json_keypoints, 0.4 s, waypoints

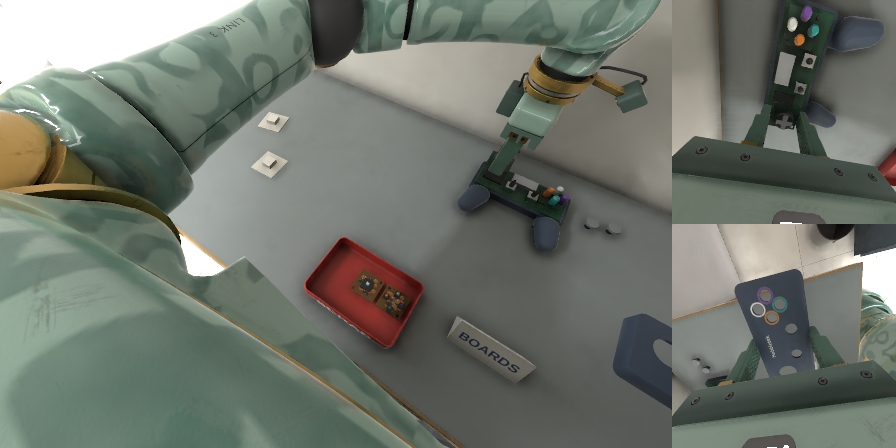R 385 -206 106, -1 1 -100, -100 -8 1, 65. L 585 71 57, 1 0 -100, -99 -12 0, 36. Base. Head 42 58. Camera 151 45 398, 39 36 -85, 67 -74 0
{"right": {"points": [385.9, -206.5, 225.9, 427.3, -202.2, 105.6, 342.9, -209.3, 106.2]}, "left": {"points": [584.6, 71.2, 177.3, 557.4, 67.3, 57.2, 613.0, 74.1, 57.4]}, "base": [0.0, 0.0, 0.000], "head": [0.740, 1.017]}

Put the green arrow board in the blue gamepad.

{"right": {"points": [385.8, -206.1, 226.1, 422.2, -202.2, 105.9, 347.7, -208.4, 106.4]}, "left": {"points": [587.3, 66.1, 167.3, 563.3, 61.9, 47.0, 614.0, 68.2, 47.5]}, "head": [0.739, 1.017]}
